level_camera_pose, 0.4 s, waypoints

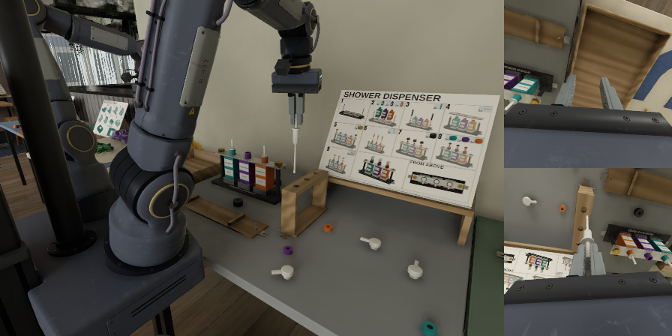R 112 126 698, 7 98 16, -92 0 39, 7. L -363 164 987, 0 100 0, -88 0 48, 38. Base. Camera 444, -1 35 94, 100 2 0
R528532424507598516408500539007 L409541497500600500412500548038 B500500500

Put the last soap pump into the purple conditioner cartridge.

R519523444505598516405500533000
